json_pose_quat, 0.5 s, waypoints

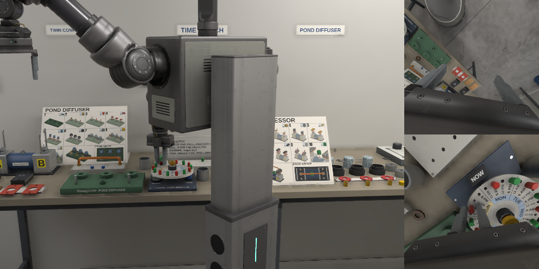R 464 -91 78, 0 0 -100, -87 -49 0, 23. L 417 477 481, 0 0 -100, 0 100 0, 110. Base. Camera -899 822 587, 74 -63 -23, -64 -76 0
{"right": {"position": [0.464, -0.091, 0.078], "rotation": [0.000, -0.863, 0.505, 0.001], "gripper": 0.023}, "left": {"position": [0.417, 0.477, 0.481], "rotation": [0.000, 0.000, -1.000, 0.000], "gripper": 0.110}, "base": [0.000, 0.000, 0.000]}

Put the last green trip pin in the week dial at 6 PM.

{"right": {"position": [0.470, -0.139, 0.116], "rotation": [0.003, -0.860, 0.511, 0.002]}, "left": {"position": [0.417, 0.477, 0.480]}}
